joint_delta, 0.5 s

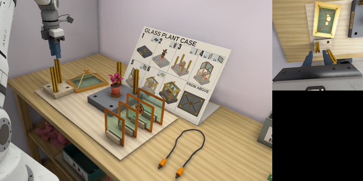R joints -38 41 75 0 63 48, 562 398 180, 0 0 -100, -16 -99 0, 34. Torso joints 449. Camera -45 -438 563, 73 47 -50, 56 -83 4

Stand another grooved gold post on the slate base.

R502528526506445490500
